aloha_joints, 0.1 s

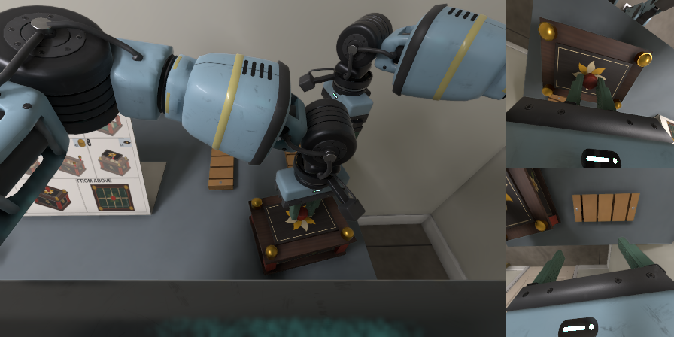R joints 103 32 -97 83 -85 86 -54, 523 -187 156, 0 0 -100, 97 24 0, 100. L joints 108 -5 -107 92 -81 72 109, 344 -98 110, 1 0 -100, -27 96 0, 24. Torso joints 514. Base. Head 0 50. Camera 93 0 541, 64 0 -76, 0 -100 0
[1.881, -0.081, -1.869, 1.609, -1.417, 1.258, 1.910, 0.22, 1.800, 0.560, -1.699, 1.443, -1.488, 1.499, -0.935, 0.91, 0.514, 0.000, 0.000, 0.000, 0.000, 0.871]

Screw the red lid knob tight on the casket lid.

[1.854, -0.079, -1.858, 1.604, -1.440, 1.278, 1.485, 0.14, 1.804, 0.562, -1.698, 1.445, -1.488, 1.500, -0.935, 0.91, 0.514, 0.000, 0.000, 0.000, 0.002, 0.870]
